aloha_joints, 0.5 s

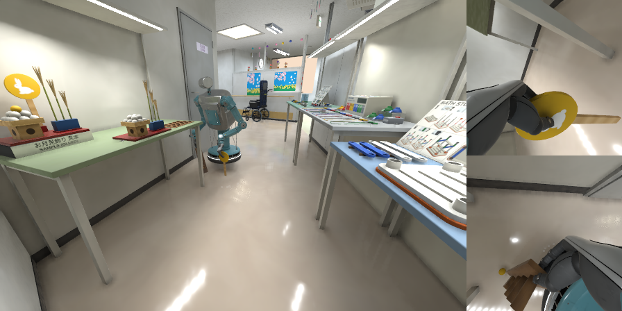R joints -9 12 -9 106 19 -63 125, 319 -173 322, 33 70 -63, -33 -54 -78, 7, tips 15 32 124, 20 53 125, 4 54 124. L joints 1 27 -31 105 -40 -68 54, 372 311 347, -10 47 -88, -99 -16 2, 3, tips 14 -35 124, 19 -53 126, 3 -54 125. Torso joints 19. Base. Camera 1665 1469 1036, -73 -58 -37, -61 79 -1
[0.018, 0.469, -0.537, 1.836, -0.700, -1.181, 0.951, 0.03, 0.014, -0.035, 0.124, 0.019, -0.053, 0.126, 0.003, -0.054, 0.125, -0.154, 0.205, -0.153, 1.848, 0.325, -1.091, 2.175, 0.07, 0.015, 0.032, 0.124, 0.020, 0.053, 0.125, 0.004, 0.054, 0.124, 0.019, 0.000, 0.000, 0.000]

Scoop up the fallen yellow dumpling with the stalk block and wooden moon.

[0.016, 0.470, -0.537, 1.837, -0.700, -1.180, 0.952, 0.00, 0.016, -0.058, 0.115, 0.020, -0.036, 0.118, 0.004, -0.046, 0.121, -0.157, 0.209, -0.152, 1.849, 0.337, -1.086, 2.170, 0.00, 0.021, 0.065, 0.109, 0.020, 0.032, 0.114, 0.005, 0.049, 0.122, 0.019, 0.010, 0.023, -0.123]
